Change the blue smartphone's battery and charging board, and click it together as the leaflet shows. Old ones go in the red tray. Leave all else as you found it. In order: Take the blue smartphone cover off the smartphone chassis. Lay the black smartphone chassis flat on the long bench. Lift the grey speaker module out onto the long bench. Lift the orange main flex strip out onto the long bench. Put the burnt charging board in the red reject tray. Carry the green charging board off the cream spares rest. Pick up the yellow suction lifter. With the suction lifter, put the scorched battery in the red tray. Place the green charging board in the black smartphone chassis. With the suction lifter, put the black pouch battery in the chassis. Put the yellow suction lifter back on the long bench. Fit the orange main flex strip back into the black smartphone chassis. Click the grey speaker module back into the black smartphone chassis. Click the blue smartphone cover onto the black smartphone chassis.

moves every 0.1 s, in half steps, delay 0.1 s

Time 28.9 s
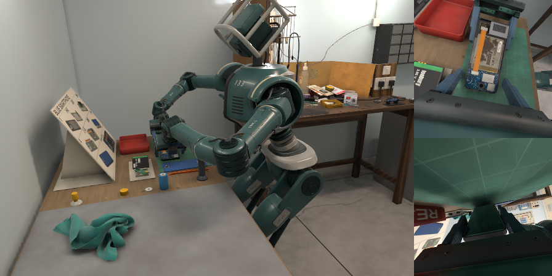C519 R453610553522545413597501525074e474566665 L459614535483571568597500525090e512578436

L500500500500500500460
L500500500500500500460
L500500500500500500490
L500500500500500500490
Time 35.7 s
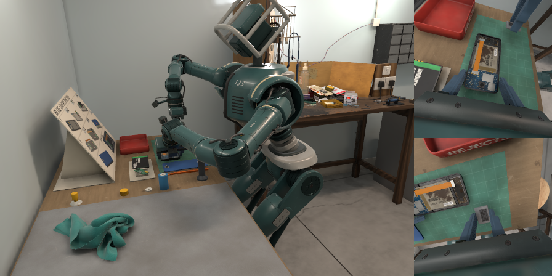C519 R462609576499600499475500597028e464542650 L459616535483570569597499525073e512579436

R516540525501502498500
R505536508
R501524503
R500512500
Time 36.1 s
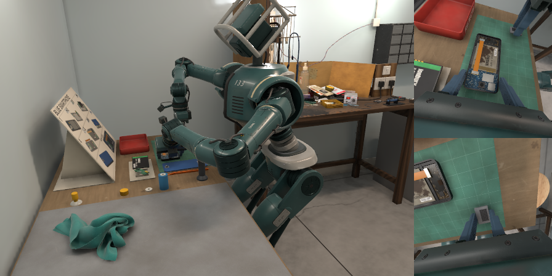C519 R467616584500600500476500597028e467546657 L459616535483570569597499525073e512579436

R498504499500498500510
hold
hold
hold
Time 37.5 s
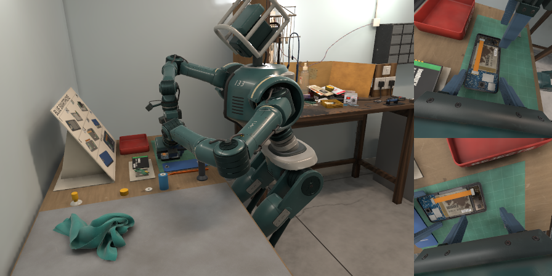C519 R456609562500600500475500597077e457541636 L459616535483570569597499525073e512579436

R470504436
R480502461
R490500481
hold
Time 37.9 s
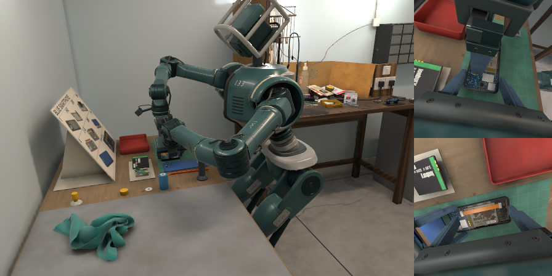C519 R450610548499600500475499597110e453541621 L459616535483570569597499525073e512579436

hold
hold
hold
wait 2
R500514500500498500500
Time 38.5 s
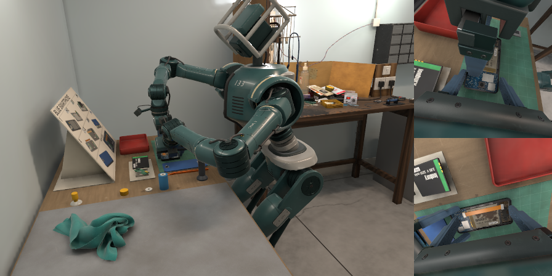C519 R449610547499600500475500597110e453541621 L459616535483570569597499525073e512579436

R500526500
R501524498
R501516498
R500514500
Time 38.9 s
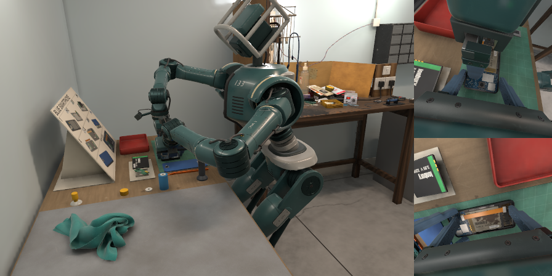C519 R449614547499600500475500597110e452543620 L459616535483570569597499525073e512579436

R499512502
R500508500
hold
R500502500500500500460
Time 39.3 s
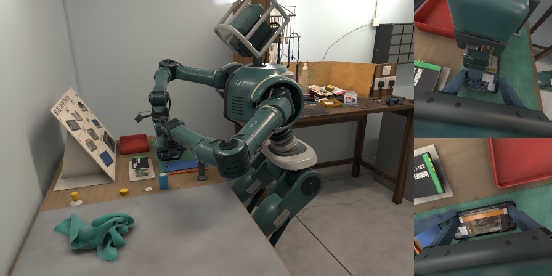C519 R449616547499600500475500597110e452545620 L459616535483570569597499525073e512579436

R500502500500500500460
R500500500500500500460
R498500499500500500490
R498500499500500500490
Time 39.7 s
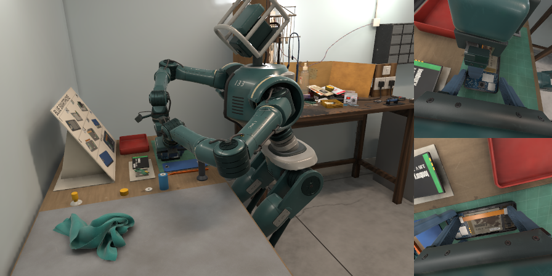C519 R449616547499600499475500597104e452545620 L459616535483570569597499525073e512579436

R498500499500500500490
hold
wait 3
R500496500
R499488502
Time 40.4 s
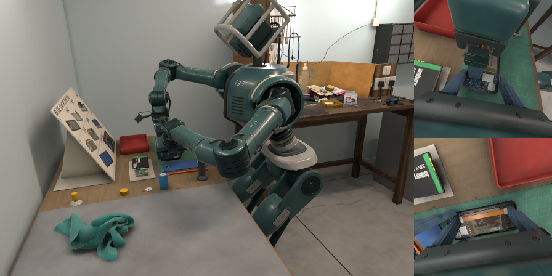C519 R449616547499600500475500597104e452545620 L459616535483570569597499525073e512579436

R498482506
R498474510
R508466520
R521464529
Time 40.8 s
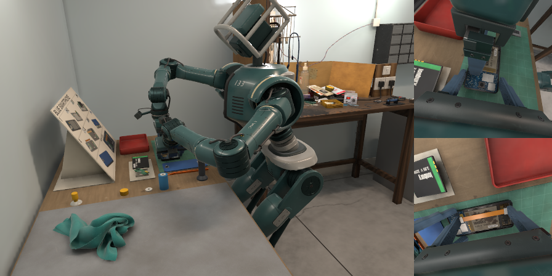C519 R449612548499600499475500597104e453543622 L459616535483570569597499525073e512579436

R550478533501500498500e512476530
R573496533
R576512530503502499500
R568522525
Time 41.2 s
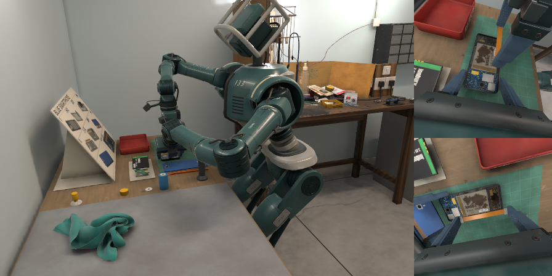C519 R460607555499600499475500597104e455538629 L459616535483570569597499525073e512579436

R541536515
R515544506499500497500
R504538501
R500526500
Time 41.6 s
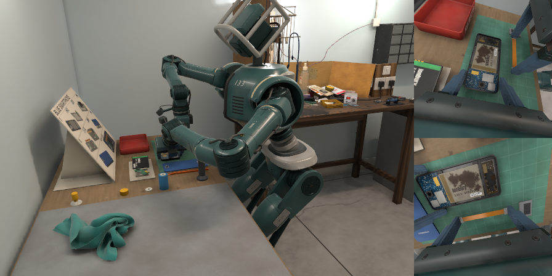C519 R469614558500600500475500597104e455542630 L459616535483570569597499525073e512579436

R498512499
R498502499500500500510
hold
R500502500
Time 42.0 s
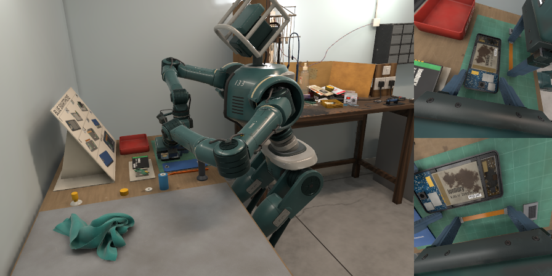C519 R469618558500600500476500597105e454543629 L459616535483570569597499525073e512579436

hold
hold
hold
R497476501499504497500
R495456502498508495500e512474515
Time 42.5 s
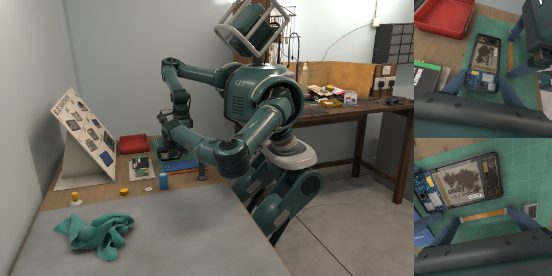C519 R469617558500600500476500597110e454543629 L459616535483570569597499525073e512579436

R490460503496520494500e512480526
R487478506493530489460e510500529
R484488509491542484460
R479492509488550481460
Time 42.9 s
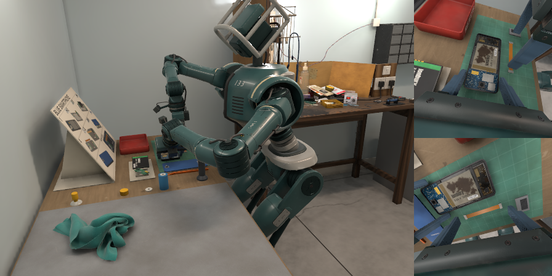C519 R467610559505600496490504599107e457540635 L459616535483570569597499525073e512579436

R477494511487556478460
R474496512487560476460
R472498511487560476460
R471500510487560476460e524518549
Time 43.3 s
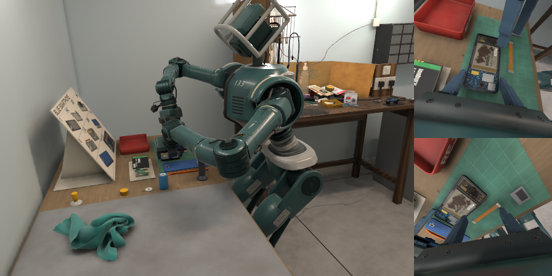C519 R463608562517597481533512594071e460545646 L459616535483570569597499525073e512579436

R471500510487560476460e527514548
R471498510487560478460
R471498510487560478500
R471500510487556478500
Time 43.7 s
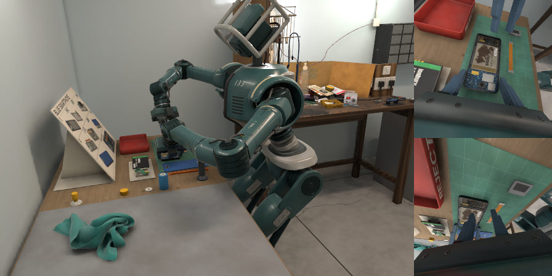C519 R456608564520590462574511567035e466549656 L459616535483570569597499525073e512579436

R473500509490548481500
R480502508490538486500
R485508505493528489500
R490512503496518492500
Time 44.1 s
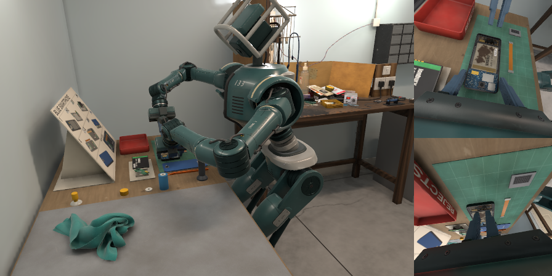C519 R450608567515583446595503531013e472553664 L459616535483570569597499525073e512579436

R495510502499510497500
R497504501
hold
hold
hold
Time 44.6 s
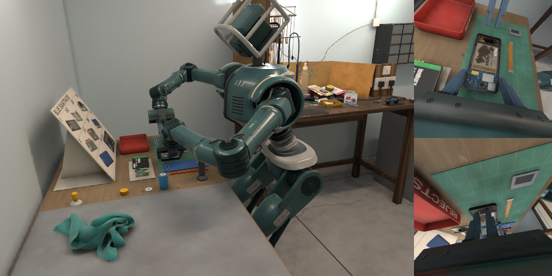C519 R449610567513582444597501525013e473554665 L459616535483570569597499525073e512579436

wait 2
R505508481
R509518463e475496474
R508520471e482494480
R505514487
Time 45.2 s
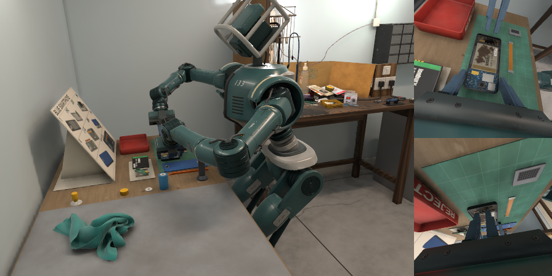C519 R450612563514582445597501525013e470554662 L459616535483570569597499525073e512579436

R501514496
R498514499
R498510499
R500504500
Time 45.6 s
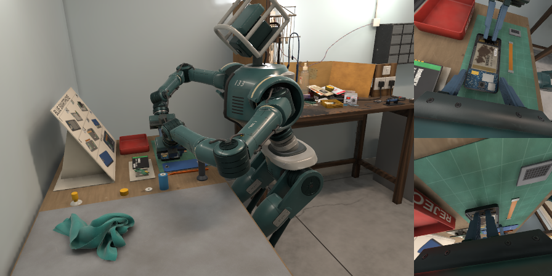C519 R451615561514582445597501525013e469554660 L459616535483570569597499525073e512579436

R500502500500498500487
hold
R500502500
hold
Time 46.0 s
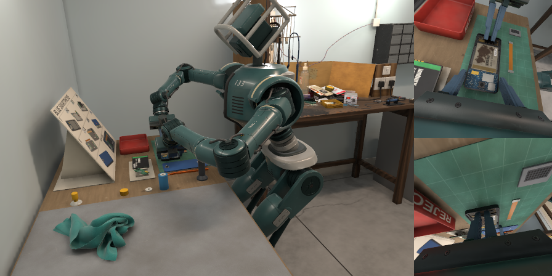C519 R451615561514582444597501526008e469554660 L459616535483570569597499525073e512579436

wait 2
R500496500
R500484500
R498462499
R495446502
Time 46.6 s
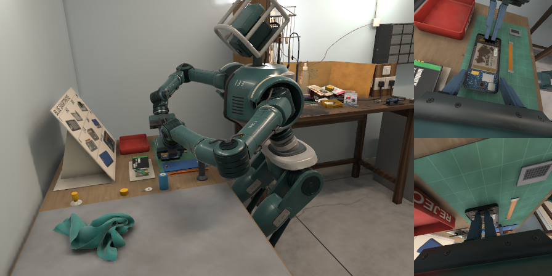C519 R451614561514582444597501526008e469554661 L459616535483570569597499525073e512579436

R477444511
R454452521
R427472537501502498500
R406492546 L500508500499500502517
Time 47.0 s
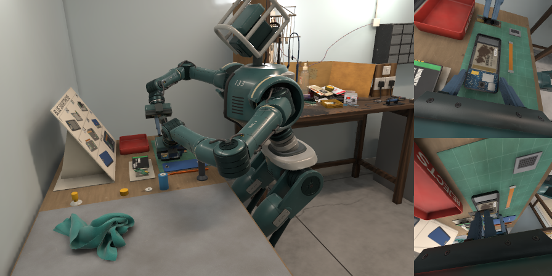C519 R447603563514582444597501526008e471551662 L459616535483570569597499525073e512579436

R398502550e490500488
R400506551
R416518544 L504504501498500499500
R437538532 L506500502
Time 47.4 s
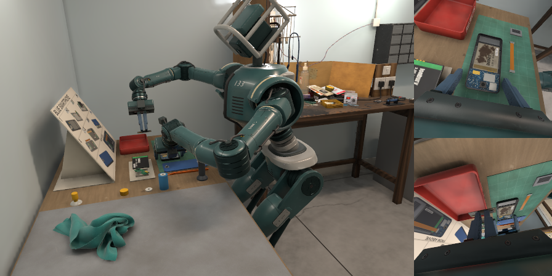C519 R424601575514582444597500525008e469552660 L458616535482570569597500525090e513579436

R466554517 L504474501
R489562507 L497446497500498500500
R499550502 L489442477497484497500
R500530500 L479454454495470492500
